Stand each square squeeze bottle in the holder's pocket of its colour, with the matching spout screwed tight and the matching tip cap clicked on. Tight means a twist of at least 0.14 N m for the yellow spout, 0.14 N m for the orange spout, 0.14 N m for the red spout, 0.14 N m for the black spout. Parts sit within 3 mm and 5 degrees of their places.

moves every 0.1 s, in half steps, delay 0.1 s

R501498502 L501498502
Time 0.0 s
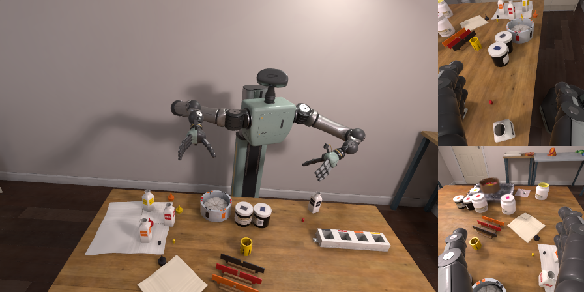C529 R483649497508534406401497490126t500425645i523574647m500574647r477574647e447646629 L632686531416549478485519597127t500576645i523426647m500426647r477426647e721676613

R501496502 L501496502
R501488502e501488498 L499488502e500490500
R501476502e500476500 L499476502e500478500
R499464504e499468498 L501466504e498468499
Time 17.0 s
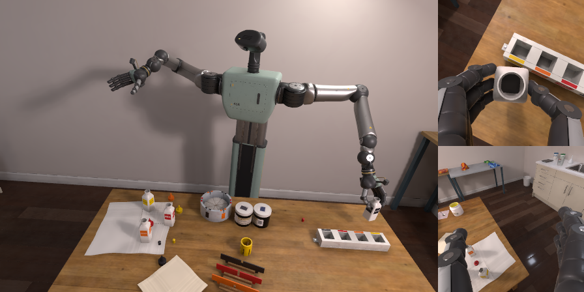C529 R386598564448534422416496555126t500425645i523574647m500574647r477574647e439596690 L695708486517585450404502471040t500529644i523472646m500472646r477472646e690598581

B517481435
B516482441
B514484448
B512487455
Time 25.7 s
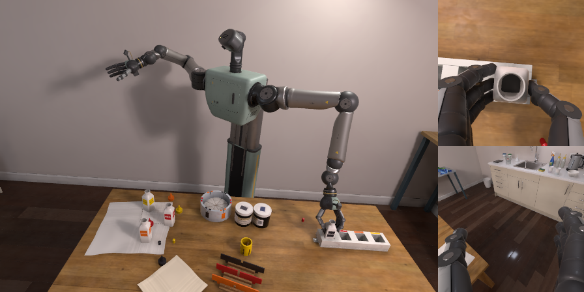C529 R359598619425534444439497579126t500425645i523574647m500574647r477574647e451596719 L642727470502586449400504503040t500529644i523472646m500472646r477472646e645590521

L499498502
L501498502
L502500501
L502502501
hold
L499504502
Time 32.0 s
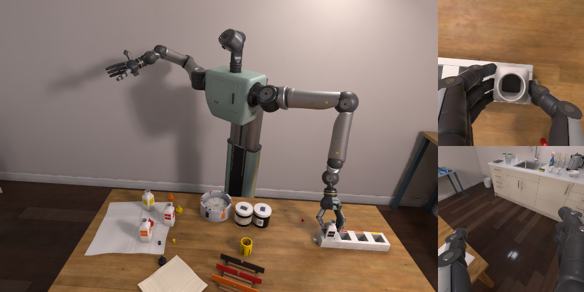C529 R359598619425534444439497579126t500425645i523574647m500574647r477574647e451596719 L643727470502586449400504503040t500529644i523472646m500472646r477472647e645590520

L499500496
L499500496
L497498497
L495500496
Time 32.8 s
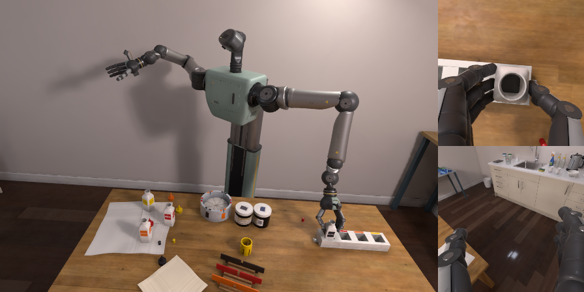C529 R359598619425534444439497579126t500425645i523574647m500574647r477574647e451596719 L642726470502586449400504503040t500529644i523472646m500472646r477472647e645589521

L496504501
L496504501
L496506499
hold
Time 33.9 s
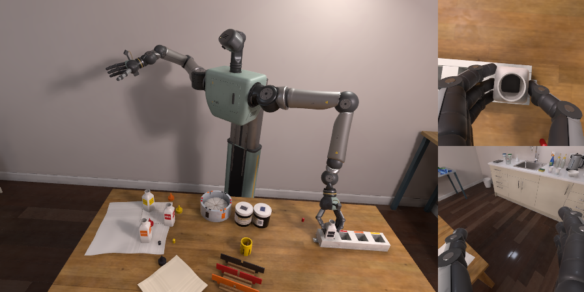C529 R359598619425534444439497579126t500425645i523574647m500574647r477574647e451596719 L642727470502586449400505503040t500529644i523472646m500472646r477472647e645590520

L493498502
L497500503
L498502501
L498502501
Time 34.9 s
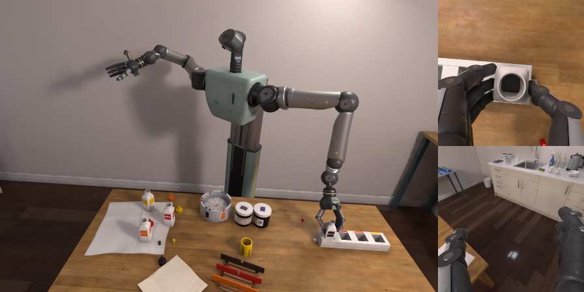C529 R359598619425534444439497579126t500425645i523574647m500574647r477574647e451596719 L642727470502586449400505503040t500529644i523472646m500472646r477472647e645590520

L498502501
L498504501
L500504500
hold
L497504503
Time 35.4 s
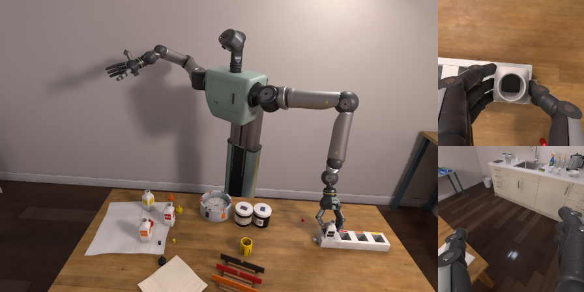C529 R359598619425534444439497579126t500425645i523574647m500574647r477574647e451596719 L642727470502586449400504503040t500529644i523472646m500472646r477472647e645590520

L498502506
L498502506502500501500
L498500508
L500498506
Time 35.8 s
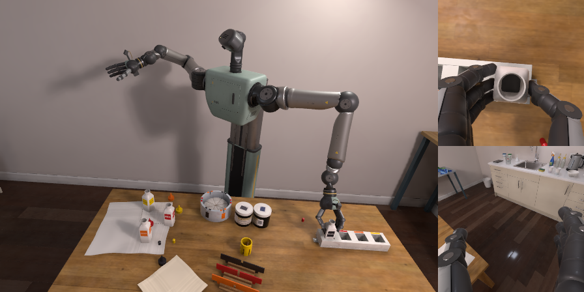C529 R359598619425534444439497579126t500425645i523574647m500574647r477574647e451596719 L642727470502586449400504503040t500529644i523472646m500472646r477472647e645589520

L501500502
L501504502
hold
L501504502
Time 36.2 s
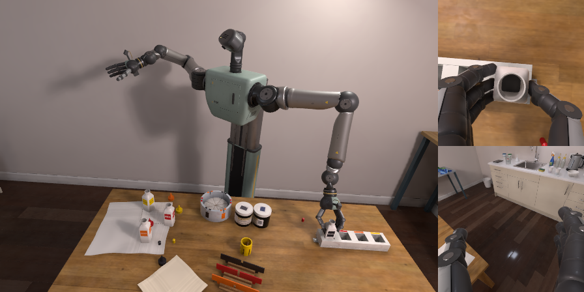C529 R359598619425534444439497579126t500425645i523574647m500574647r477574647e451596719 L642727470502586449400504503040t500529644i523472646m500472646r477472647e645589520

hold
L501502504
L503500505
L503502503
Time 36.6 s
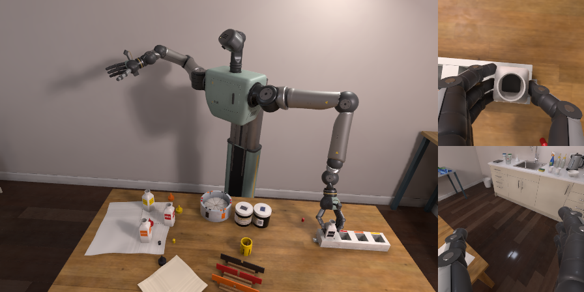C529 R359598619425534444439497579126t500425645i523574647m500574647r477574647e451596719 L642727470502586449400504503040t500529644i523472646m500472646r477472647e645589520

hold
L501504502
L501506502
hold
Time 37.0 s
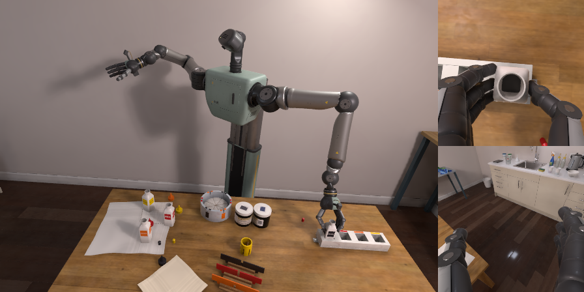C529 R359598619425534444439497579126t500425645i523574647m500574647r477574647e451596719 L642727470502586449400504503040t500529644i523472646m500472646r477472647e645590520

L505502504
L503502503
L504504501
hold
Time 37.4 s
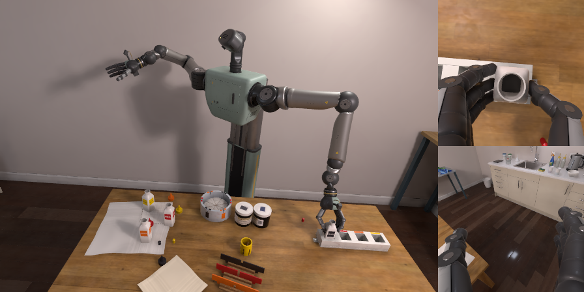C529 R359598619425534444439497579126t500425645i523574647m500574647r477574647e451596719 L643727470502586449400504503040t500530644i523472646m500472646r477473647e645589520

L502506501
L502504501
L504502501
L506500502
L506502502
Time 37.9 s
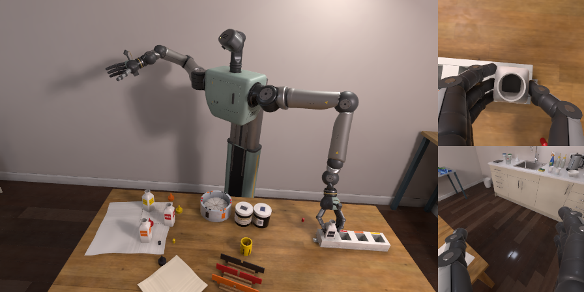C529 R359598619425534444439497579126t500425645i523574647m500574647r477574647e451596719 L643727470501586449400504503040t500530644i523472646m500472646r477473647e645590520

L506500500
L502498499
hold
L501498498
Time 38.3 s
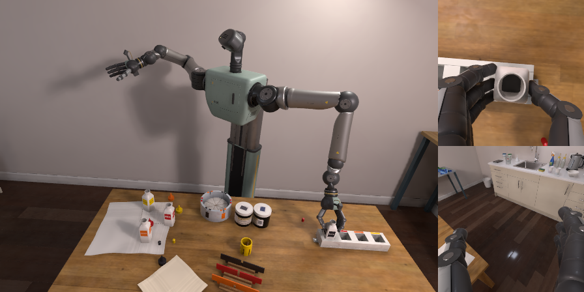C529 R359598619425534444439497579126t500425645i523574647m500574647r477574647e451596719 L643727470502586449400504503040t500530644i523472646m500472646r477473647e645589520

L501496496
L501500498
L500502500
L500504500
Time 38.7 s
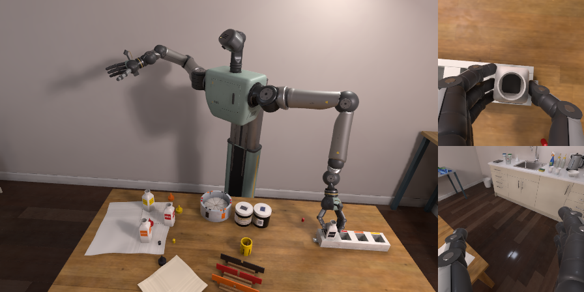C529 R359598619425534444439497579126t500425645i523574647m500574647r477574647e451596719 L643726469502586450400504503040t500530644i523472646m500472646r477473647e645589520

L500506500
hold
L498504499
L497500497
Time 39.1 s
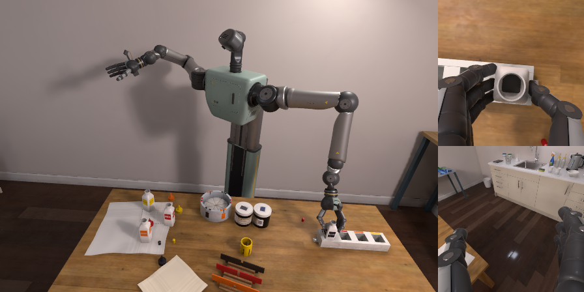C529 R359598619425534444439497579126t500425645i523574647m500574647r477574647e451596719 L643727470502586449400504503040t500530644i523472646m500472646r477473647e645590520

L495500496
L495502496
L493500496
L492500498
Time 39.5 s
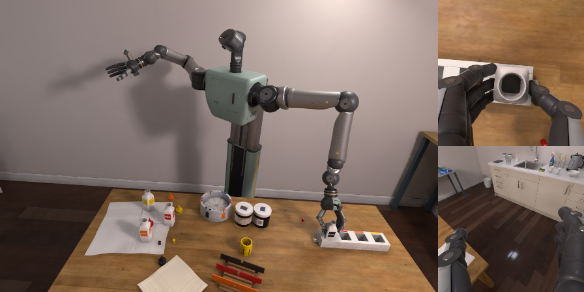C529 R359598619425534444439497579126t500425645i523574647m500574647r477574647e451596719 L643726469502586450400504503040t500530644i523472646m500472646r477472647e645589520

L492500498
L493498496
hold
L496502499t500485497i500508499m500509498r500510497
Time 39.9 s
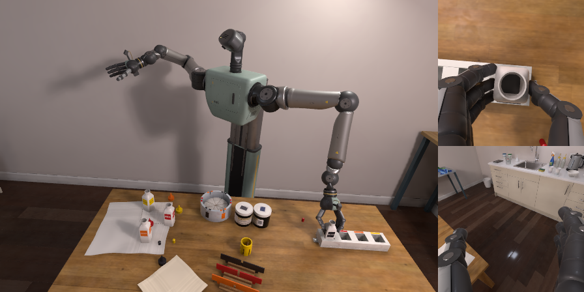C529 R359598619425534444439497579126t500425645i523574647m500574647r477574647e451596719 L642726469502586450400505503040t500530644i523472646m500472646r477472647e645589520

hold
L496504501
hold
L498506499
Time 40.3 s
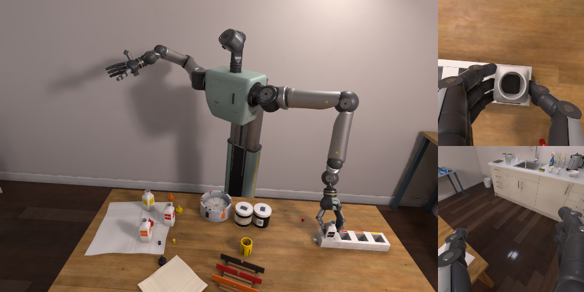C529 R359598619425534444439497579126t500425645i523574647m500574647r477574647e451596719 L642726469502586449400505503040t500529645i523472647m500472646r477472646e645589520

hold
L494504500
L491502502
L492502500
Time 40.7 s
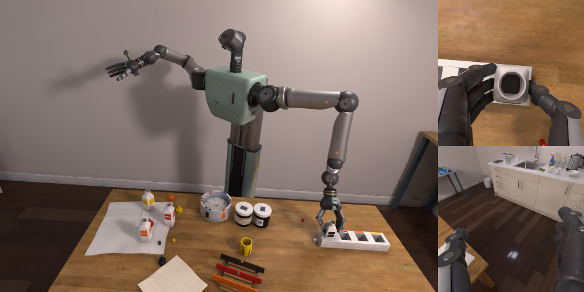C529 R359598619425534444439497579126t500425645i523574647m500574647r477574647e451596719 L642726469502586449400505503040t500529645i523472647m500472646r477472646e645589520

L492500500
L493500502
L495502503
L497504503
